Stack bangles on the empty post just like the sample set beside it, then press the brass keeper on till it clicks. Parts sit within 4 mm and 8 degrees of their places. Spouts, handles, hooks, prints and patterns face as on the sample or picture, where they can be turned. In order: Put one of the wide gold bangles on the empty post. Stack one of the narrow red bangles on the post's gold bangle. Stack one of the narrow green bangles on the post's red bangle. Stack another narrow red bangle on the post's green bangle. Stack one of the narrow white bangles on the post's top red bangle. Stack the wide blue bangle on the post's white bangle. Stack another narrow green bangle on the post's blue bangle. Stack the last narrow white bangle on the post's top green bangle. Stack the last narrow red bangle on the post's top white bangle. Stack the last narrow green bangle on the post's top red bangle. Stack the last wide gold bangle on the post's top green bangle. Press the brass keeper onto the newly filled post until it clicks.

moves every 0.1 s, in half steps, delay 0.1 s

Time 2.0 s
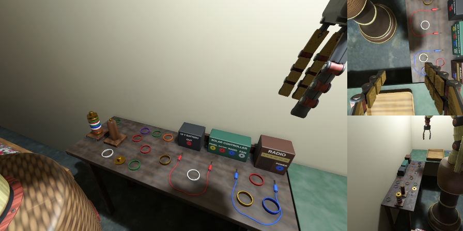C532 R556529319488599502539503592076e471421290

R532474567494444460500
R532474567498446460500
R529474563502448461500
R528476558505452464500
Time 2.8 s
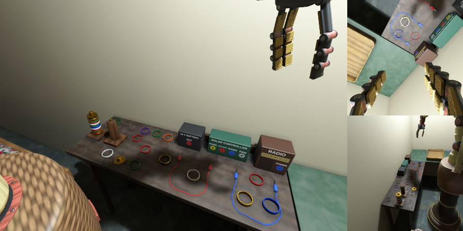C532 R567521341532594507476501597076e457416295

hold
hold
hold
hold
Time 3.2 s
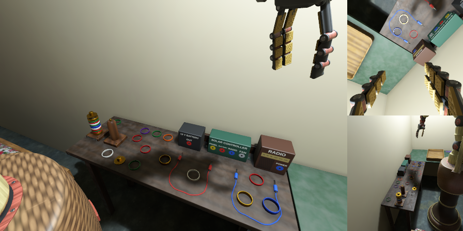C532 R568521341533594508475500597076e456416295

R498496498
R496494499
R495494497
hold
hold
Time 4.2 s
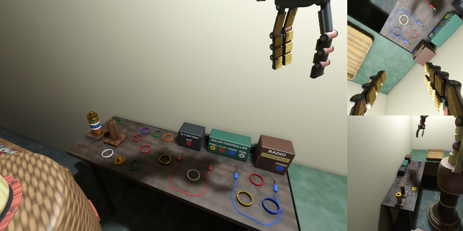C532 R568521341533594508475500597076e456415295

R496522499e507532505
R498528500e509536504
R498536498e509544506
R498542498e509548506
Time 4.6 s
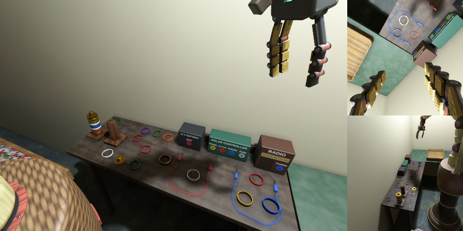C532 R568527341533594508475500597075e456420295

R498548498e509550506
R496550499e511550506
R496544499e509548506
R496538499e507546505
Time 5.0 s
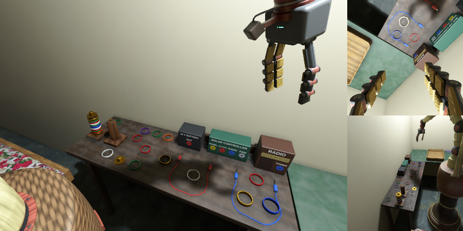C532 R568537341533594508475500597076e457429295

R498536498e507546505
R498540498e509548506
R498540500e509548506
R498540500e509546506
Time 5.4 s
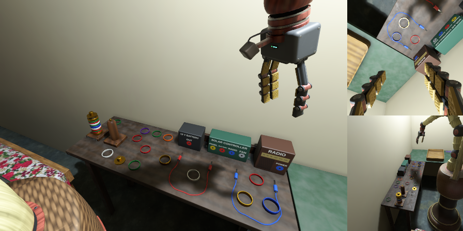C532 R568545341533594508475500597075e456438295

R498534498e507544505
R496534499e507544505
R496534499e507544505
R496538499e509544504
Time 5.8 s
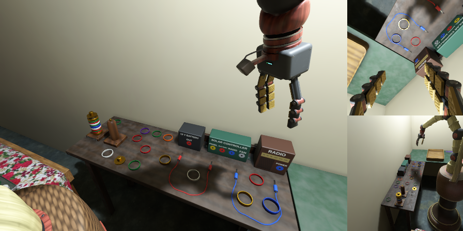C532 R568553341533594508475500597076e456446295

R498538498e509544504
R498536498e507544505
R498536500e507544505
R498536500e507544505
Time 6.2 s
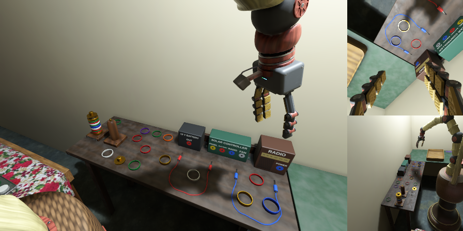C532 R568562341533594508475500597076e457454295

R498536498e507544505
R498536498e507544505
R498536498e507544505
R496538501e507544505
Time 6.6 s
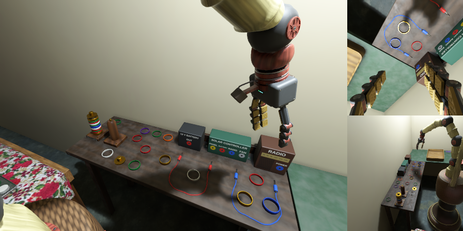C532 R568570341533594508475500597076e457462295

R496536499e507544505
R498534498e507544505
R498534498e507544505
R498536498e507544505
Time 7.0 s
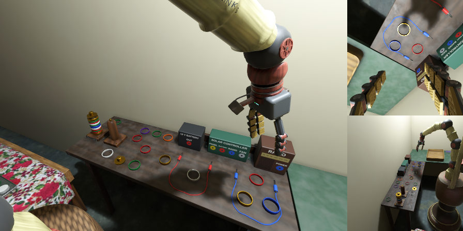C532 R568577341533594508475500597075e456470295

R498538500e507544505
R498536500e507544505
R498538500e507544505
R498536498e507544505
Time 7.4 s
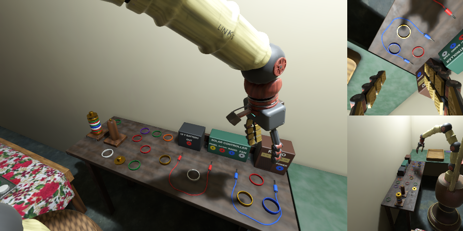C532 R568586341533594508475500597076e457478295

R498536498e507544505
R498536498e507544505
R498536498e507544505
R498538498e507544505
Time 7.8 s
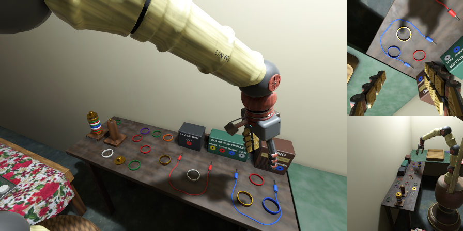C532 R568594341533594508475500597075e457486295

R498536498e507544505
R496536501e507542505
R498534500e507540505
R498532500e507540505
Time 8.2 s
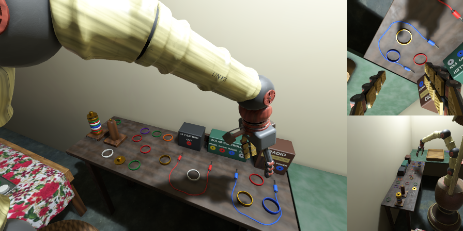C532 R567602341533594508475500597076e457494295

R498530498e507540503
R498528498e505540503
R498522498e502538502
R498514498e505528503
